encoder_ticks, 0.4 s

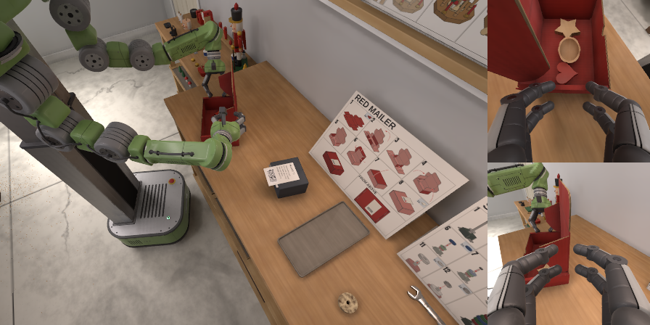R joints 17 -1 72 30 110 -122 46, 585 -116 213, 20 90 -39, 98 -19 8, 22, tips 18 -23 144, 18 15 143, -18 17 144, -18 -19 144. L joints 15 -3 65 39 87 -139 45, 524 181 79, -1 -54 -84, -100 3 0, 45, tips 19 33 146, 18 -28 145, -18 -31 146, -18 32 146. Torso joints 713. Base. Camera 601 -758 870, 1 57 -82, 100 -8 -4
2245,2041,2862,2388,3300,659,2566,22,18,-23,144,18,15,143,-18,17,144,-18,-19,144,2222,2011,2791,2496,3037,464,2564,45,19,33,146,18,-28,145,-18,-31,146,-18,32,146,713,0,0,2048

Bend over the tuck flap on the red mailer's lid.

2050,1893,3126,2583,2896,645,2826,35,18,-26,147,18,25,146,-18,26,146,-18,-25,146,2219,2010,2776,2505,3016,476,2556,48,18,32,147,18,-31,147,-18,-32,146,-18,32,146,712,0,0,2048
